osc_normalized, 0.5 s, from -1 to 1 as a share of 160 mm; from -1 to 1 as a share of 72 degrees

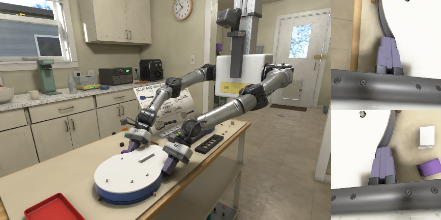R 829 -130 51, 71 15 -69, 13 -99 -8, 0. L 819 75 49, 72 -5 -69, 0 -100 8, 0. Base. Camera 1232 477 436, -69 -67 -27, -69 72 -3

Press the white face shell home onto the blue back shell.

[0.003, -0.002, -0.026, 0.000, 0.000, 0.000, 1.00, -0.001, -0.004, -0.024, 0.000, 0.000, 0.000, 1.00, 0.000, 0.000, 0.000]
